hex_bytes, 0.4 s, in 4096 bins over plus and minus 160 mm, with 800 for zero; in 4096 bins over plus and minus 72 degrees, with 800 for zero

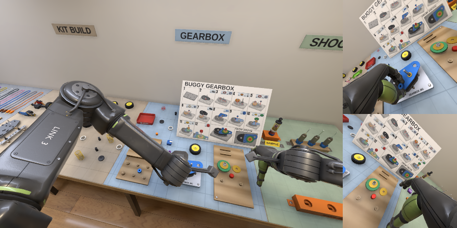R 316 516 293, 1 100 -1, 21 1 98, 96, tips 15 -13 123, 24 105 124, 6 106 125, -10 40 66, -21 39 59. L 41 563 303, 2 100 -1, -11 -1 -99, 11, tips 15 -35 123, 23 -60 124, 6 -61 124, -10 -40 64, -21 -39 58. Base. Camera 628, 0 65 76, 100 0 0

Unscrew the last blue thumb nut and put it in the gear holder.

7FB7FF8018008008000008008008008008008008008008008008008008008008007FD7E58078057FE278FFF8087BE7DF7FB81C7EE80481F7F48028027D58007F97E9800800800
